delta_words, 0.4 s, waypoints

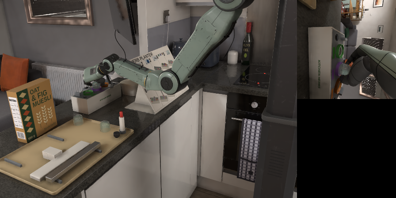R -309 485 1483, 0 63 78, -100 -2 1, 26, tips 19 24 149, 20 84 150, 8 54 76, -13 52 67. Base. Camera 603, -1 37 93, 100 4 0

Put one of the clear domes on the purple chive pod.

R right 0 open 3t500498500i500503500m500500500r500500500 B500500500
